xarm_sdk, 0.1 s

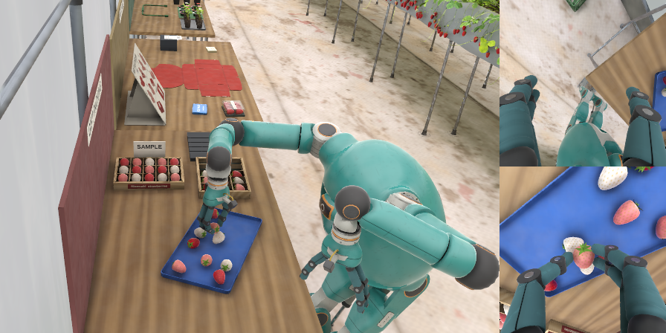R 513 -65 77, 0 0 -100, 89 46 0, 26, tips 0 -22 145, 12 20 147, -12 22 147. L 376 413 225, 0 -1 -100, 59 -81 0, 126, tips 0 75 145, 12 -74 147, -12 -74 147. Camera 905 1157 1027, -32 -81 -50, -94 32 8
right.set_servo_cartesian([513.0, -65.3, 77.4, -180.0, 0.1, 117.5])
right.set_gripper_position(175)
right.move_thumb(0.0, -21.7, 145.1)
right.move_index(11.5, 20.4, 146.5)
right.move_middle(-11.5, 22.5, 146.8)
left.set_servo_cartesian([376.5, 412.9, 225.2, 179.8, 0.2, 36.4])
left.set_gripper_position(850)
left.move_thumb(0.0, 75.1, 145.4)
left.move_index(11.5, -74.0, 146.6)
left.move_middle(-11.5, -74.0, 146.6)

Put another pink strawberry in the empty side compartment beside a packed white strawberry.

right.set_servo_cartesian([502.0, -120.6, 78.6, -179.7, 0.1, 102.4])
right.set_gripper_position(148)
right.move_thumb(0.0, -19.7, 144.5)
right.move_index(11.5, 17.9, 145.8)
right.move_middle(-11.5, 20.6, 146.4)
left.set_servo_cartesian([376.4, 412.2, 225.7, 179.9, 0.1, 36.3])
